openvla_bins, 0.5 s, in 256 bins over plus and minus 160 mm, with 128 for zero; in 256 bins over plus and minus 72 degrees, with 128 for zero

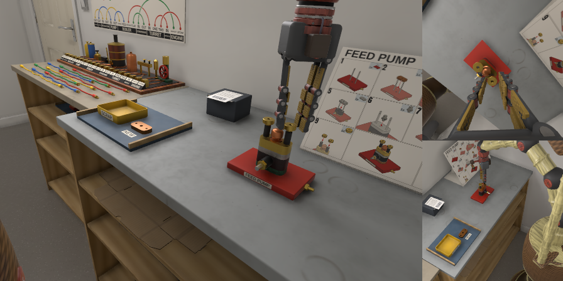R 164 -44 528, -5 89 45, 99 0 13, 32. Camera 1194, 6 -89 -45

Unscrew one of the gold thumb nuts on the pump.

128 128 128 124 201 165 23
